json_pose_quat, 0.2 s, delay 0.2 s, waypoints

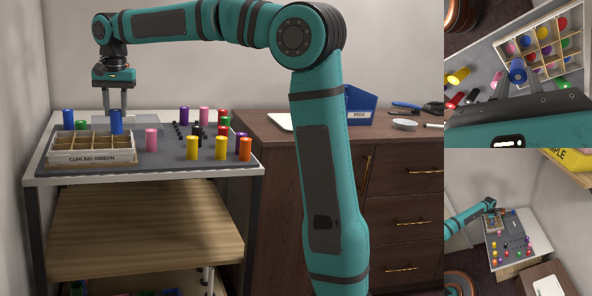R 692 303 150, 0 -1 -100, 44 90 -1, 34. Camera -419 592 481, 81 -47 -35, -48 -88 6
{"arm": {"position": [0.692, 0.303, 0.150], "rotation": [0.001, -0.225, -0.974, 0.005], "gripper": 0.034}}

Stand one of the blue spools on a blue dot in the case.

{"arm": {"position": [0.763, 0.390, 0.150], "rotation": [0.001, -0.243, -0.970, -0.001], "gripper": 0.028}}
